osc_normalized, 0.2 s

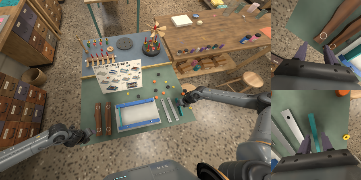R 336 -462 865, -1 0 -100, -7 -100 0, 36. L 237 327 952, 0 0 -100, 50 -86 0, 54. Base. Head -12 67. Camera 217 -12 1706, 38 -8 -92, -20 -98 0

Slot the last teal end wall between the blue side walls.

[0.000, 0.000, -0.071, 0.000, 0.000, 0.000, 0.22, 0.000, 0.000, 0.000, 0.000, 0.000, 0.000, -0.14, 0.000, 0.000, 0.000, 0.000, 0.000]
